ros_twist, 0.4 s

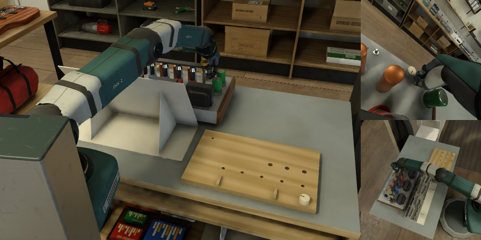R 807 -270 86, 0 0 -100, 94 -35 0, 0, tips 15 41 124, 24 50 125, 6 50 125. Base. Camera -436 -345 767, 80 13 -59, 14 -99 -3

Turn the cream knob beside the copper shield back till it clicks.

twist: {linear: {x: -0.001, y: -0.003, z: 0.002}, angular: {x: -0.01, y: 0.00, z: -0.03}}
gripper: {position: 0.000}
thumb: {thumb_x: 0.000, thumb_y: 0.000, thumb_z: 0.000}
index: {index_x: 0.000, index_y: 0.000, index_z: 0.000}
middle: {middle_x: 0.000, middle_y: 0.000, middle_z: 0.000}
cmd_vel: {linear: {x: 0.000, y: 0.000}, angular: {z: 0.000}}
